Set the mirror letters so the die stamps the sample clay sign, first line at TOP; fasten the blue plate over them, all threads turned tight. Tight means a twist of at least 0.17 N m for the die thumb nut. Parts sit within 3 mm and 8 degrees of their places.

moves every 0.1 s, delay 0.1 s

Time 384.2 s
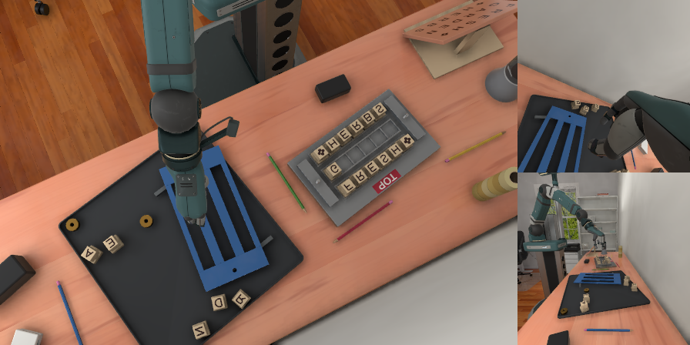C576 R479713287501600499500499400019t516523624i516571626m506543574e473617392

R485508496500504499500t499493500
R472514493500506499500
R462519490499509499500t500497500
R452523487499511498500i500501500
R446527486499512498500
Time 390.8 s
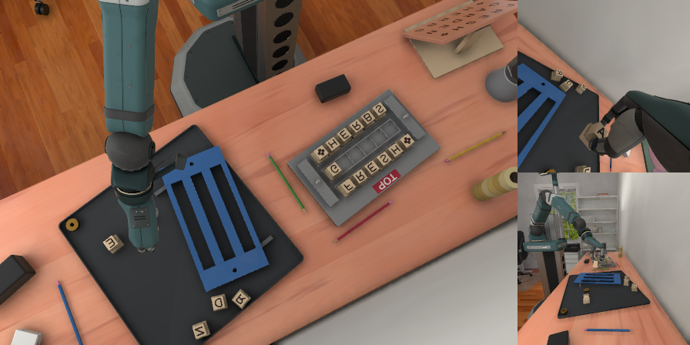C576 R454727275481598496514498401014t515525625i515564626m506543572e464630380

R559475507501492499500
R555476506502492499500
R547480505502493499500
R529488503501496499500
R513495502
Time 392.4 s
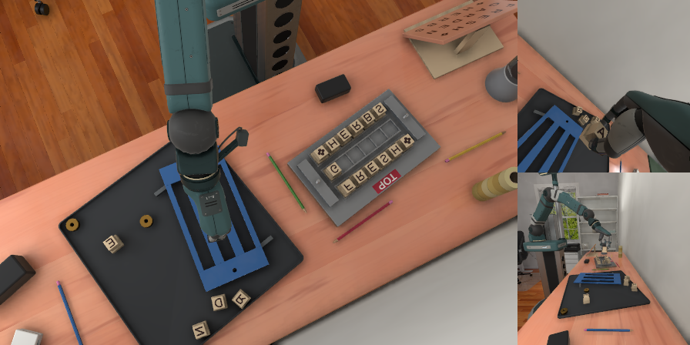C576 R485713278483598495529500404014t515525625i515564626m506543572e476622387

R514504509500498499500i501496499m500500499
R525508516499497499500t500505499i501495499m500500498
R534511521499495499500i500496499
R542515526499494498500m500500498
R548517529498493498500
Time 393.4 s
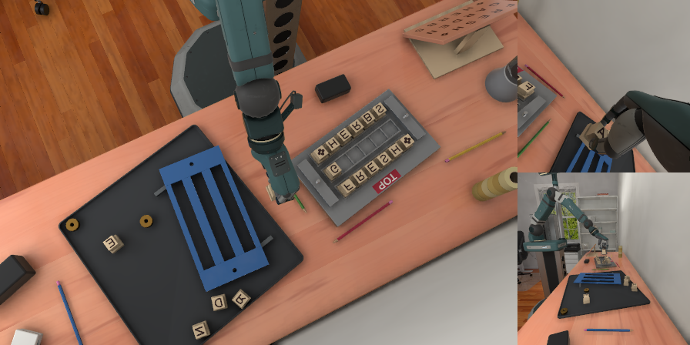C576 R519726299489599489545495411013t515525624i515563625m506543570e488618394

R553518531499491498500
R552519531499491497500
R551520531499491497500
R547521529499492497500
R542522526500493498500
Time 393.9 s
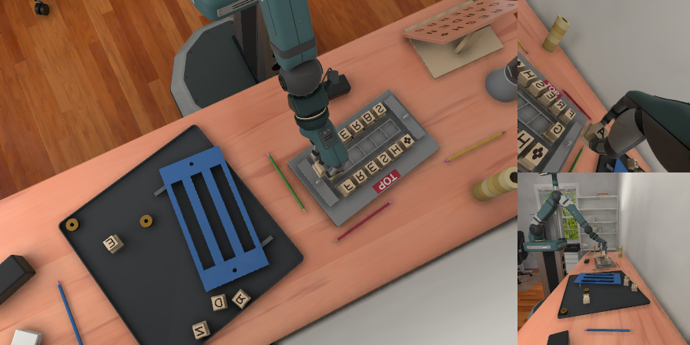C576 R544735315496599485558491419013t515525624i515563625m506543570e499620395

R532527520500494498500
R523529514500496499500
R513527508500498499500
R506520504
R501511501
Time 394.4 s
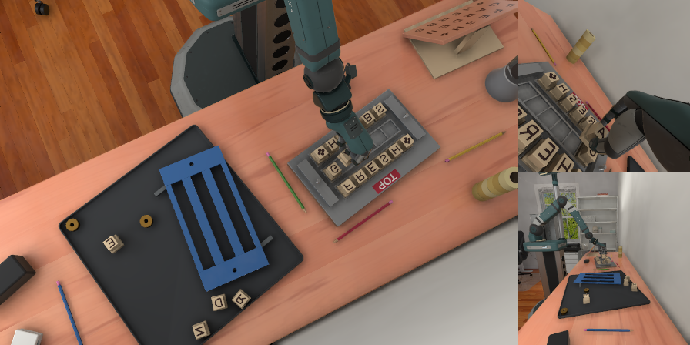C576 R559749323499599485565489425013t515525624i515563625m506543570e509627393

hold
hold
hold
hold
R500507501
R500514501500501499500
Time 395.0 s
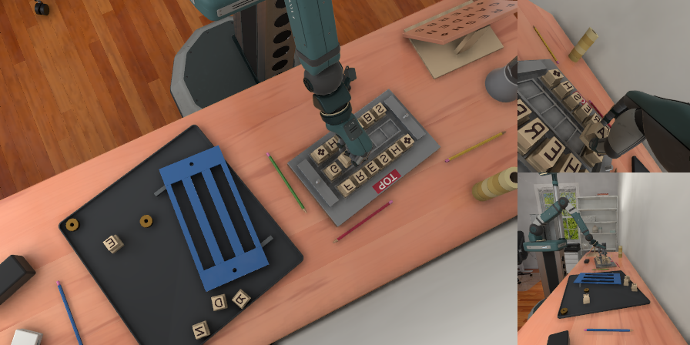C576 R559752324500599485565489425013t515525624i515563625m506543570e510629392

R500519500500501498500
R500518500
R500513500500501499500
R500507500
R499503501
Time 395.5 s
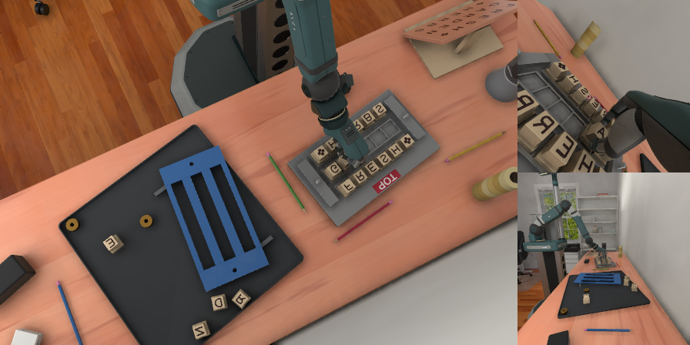C576 R559759324502599485563487424013t515525624i515563625m506543570e512635388

R498501501
hold
R499500500
R500502499502500502500
R501504498505500504500
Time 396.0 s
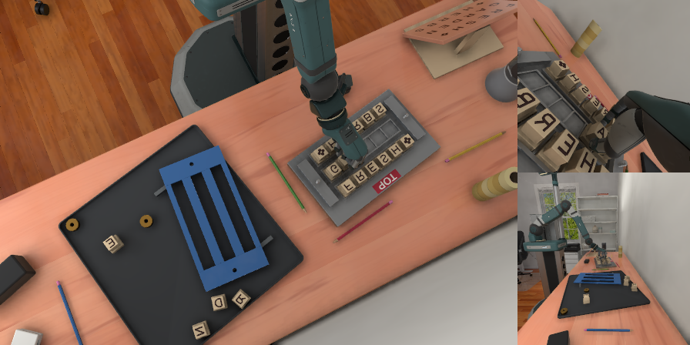C576 R559760324501599485563487424013t515525624i515563625m506543570e512635388

R503504499505500503500
R504503500503499502500
hold
hold
hold
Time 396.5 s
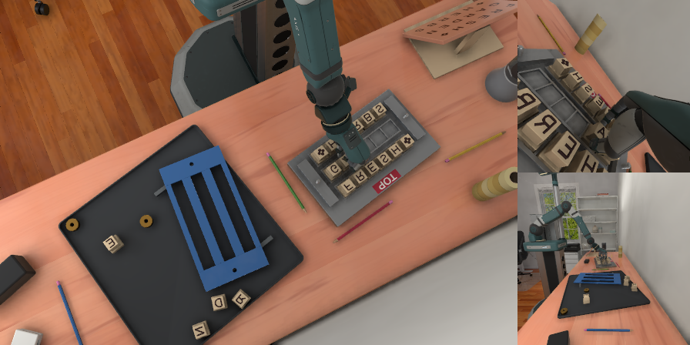C576 R560762324497600490564494424014t514525624i515563626m506543570e513636387

Rt501502500i500498500
Rt499500500i500499500
Rt500498500i500502500
Rt500496500i500504500
Rt500495500i500505500
Rt500497500i500506500m500500501
Rt501501500m500500502
Rt501502500
R500496500m500500502
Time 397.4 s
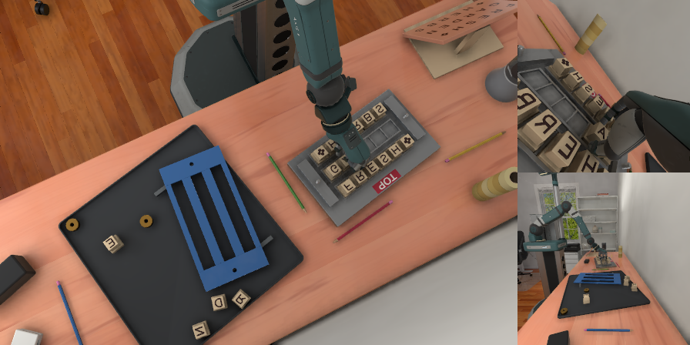C576 R560762324497600490564494424020t515521624i515570626m506543571e513637387

R500490500m500500502
R500480500m500500502
R499471500m500500502
R496466494500504498500
R490463483501509495500
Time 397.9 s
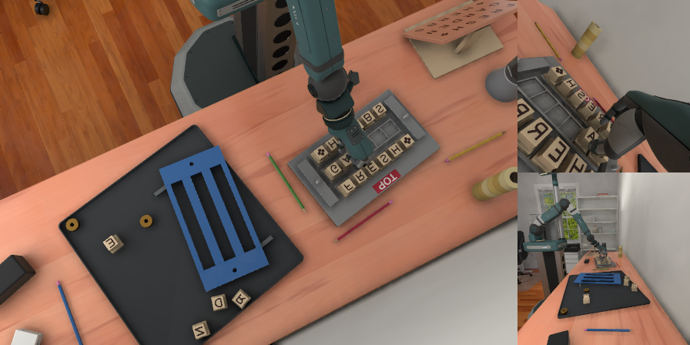C576 R560753323498599490564494424019t515523624i515571626m506543574e511632390

R484462472501514492500
R480462465501517490500
R477462460501519489500
R475463458500519488500
R474464457500519487500
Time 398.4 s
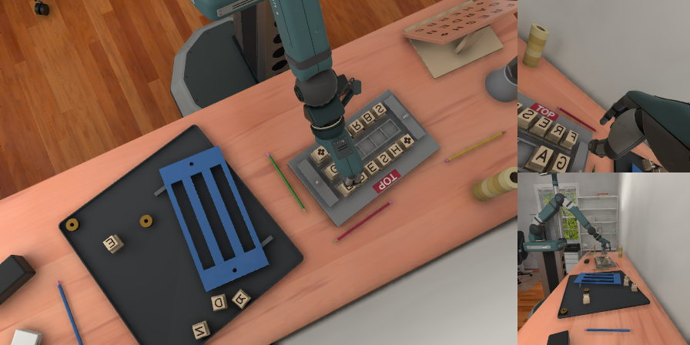C576 R551734307511599491540487409019t515523624i515571626m506543574e502624392

R474464457500519486500
R475467459500518487500
R477471464499515488500
R481477471499512491500
R486484480499508494500
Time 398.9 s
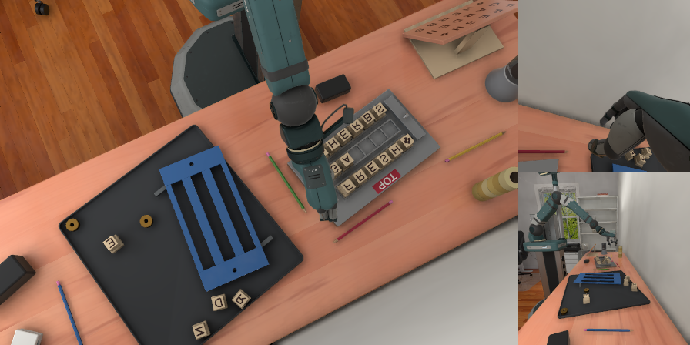C576 R541717287529594485507482402019t515523624i515571626m506543574e494622390

R492490488500505496500
hold
hold
hold
B501500500
B507500500
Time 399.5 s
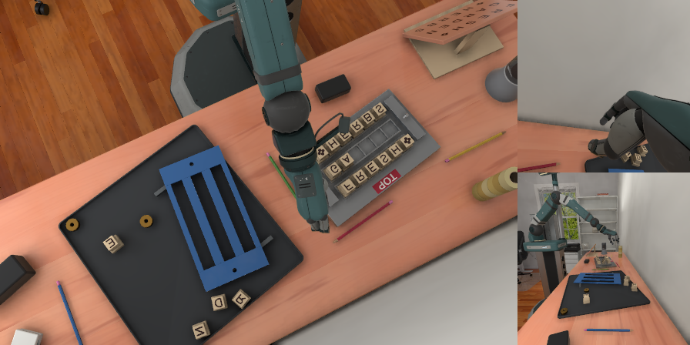C576 R538713283533593483500482402019t515523624i515571626m506543574e493623390

B517500500
B521500500
R498500499 B515500500
hold
hold
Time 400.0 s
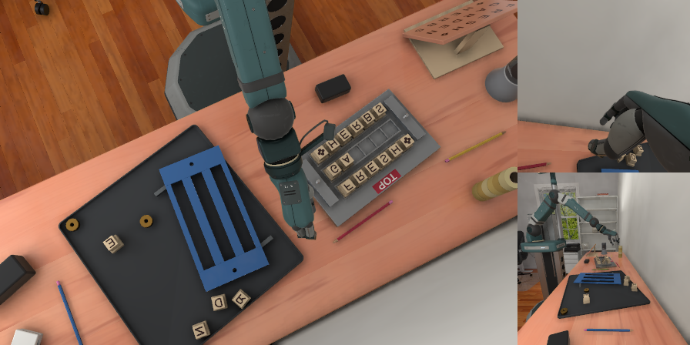C576 R531713279533593483500482402019t515523624i515571626m506543574e487623387

hold
hold
hold
hold
hold
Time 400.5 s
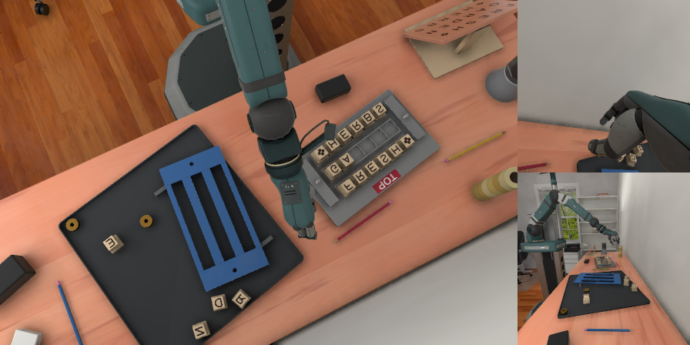C576 R532713280533593483500482402019t515523624i515571626m506543574e487623387

hold
R496504496500502499500t500493500i500507500
R491509491500505497500
R482517484501508494500
R476523478501511492500
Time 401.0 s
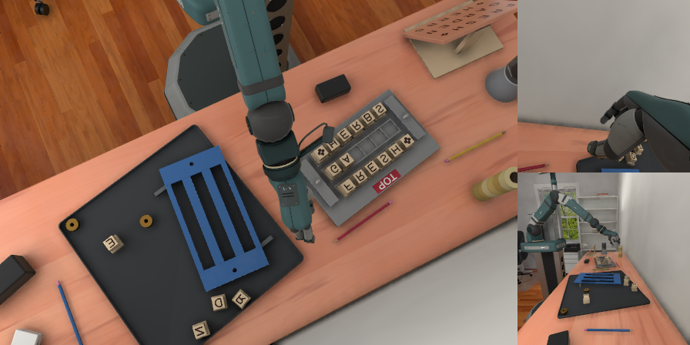C576 R531715278534592482497482402026t515518624i515576626m506543574e486624385

R469530471500514490500
R465534467500515489500
R463536466500516488500
R463536466500516487500
R463537466499516487500
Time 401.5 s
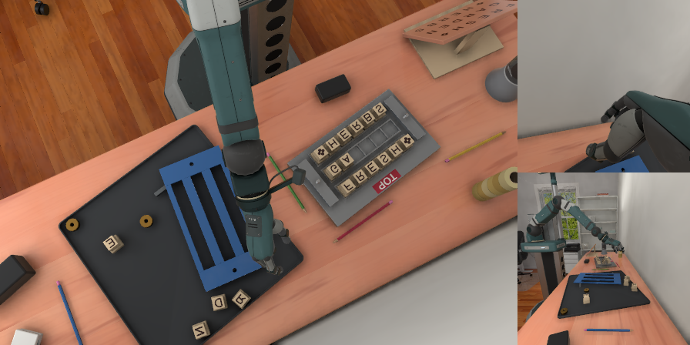C576 R516730263544586474471487405030t515516624i515578626m506543574e483637373

R463537467499515488500
R465536470499513489500
R470534474498511490500
R476534479498509492500
R482534485499506494500
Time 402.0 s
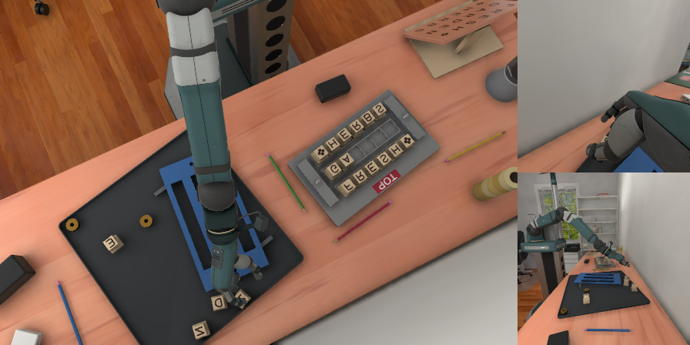C576 R501748247553576462447494415030t515516624i515578626m506543574e477658362

R490528492
R496520497499501499500
R498510500
hold
R499500500500500500500
